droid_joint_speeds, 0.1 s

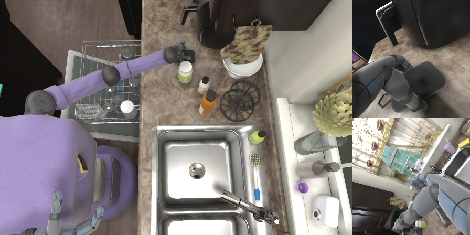R joints 121 36 -39 123 -109 92 -11, 360 -101 587, 43 89 12, 86 -37 -37, 83, tips 17 -11 104, 26 92 107, 7 92 107. L joints 65 37 -23 42 5 -76 80, 635 617 17, 25 0 -97, -4 -100 -1, 79, tips 17 9 104, 26 -85 107, 7 -85 107. Torso joints 340. Camera 586 -75 1198, 1 28 -96, 100 -2 0

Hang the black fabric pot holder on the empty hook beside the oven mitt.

[0.00, 0.00, 0.00, 0.00, 0.00, 0.00, 0.00, 0.00, 0.000, 0.000, 0.000, 0.000, 0.000, 0.000, 0.000, 0.000, 0.000, 0.00, 0.00, 0.00, -0.01, 0.00, 0.00, 0.00, 0.26, -0.004, -0.033, 0.000, 0.000, 0.039, -0.009, 0.000, 0.029, -0.004, 0.000]
